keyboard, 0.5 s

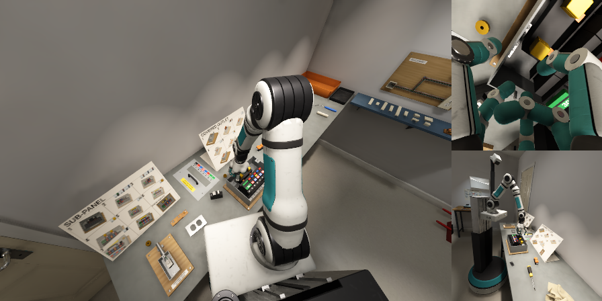R 75 789 465, 0 100 0, 46 0 -89, 54, tips 0 -59 147, 30 -8 141, -12 -17 93, -15 20 147, -23 -7 147. Base. Camera 921, 0 77 64, 100 0 0

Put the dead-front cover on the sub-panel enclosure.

> a26 r15 w2 q20 l1 z19 thumb 0 11 0 index 10 -5 5 middle 37 51 53 ring -10 14 0 little -17 -6 0
